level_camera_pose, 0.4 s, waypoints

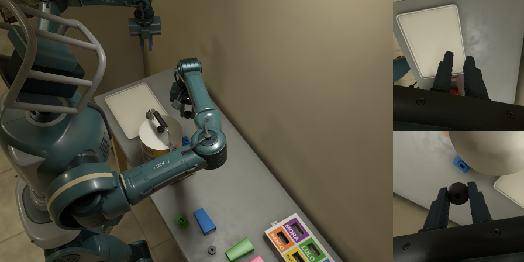R 13 1013 836, 0 100 0, -98 0 20, 27. L -146 967 1113, 0 100 0, 99 0 14, 16. Base. Camera 1214, 3 80 60, 100 -4 0
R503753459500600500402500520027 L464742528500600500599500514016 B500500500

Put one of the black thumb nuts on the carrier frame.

R493745465500600500408500460000 L463742528
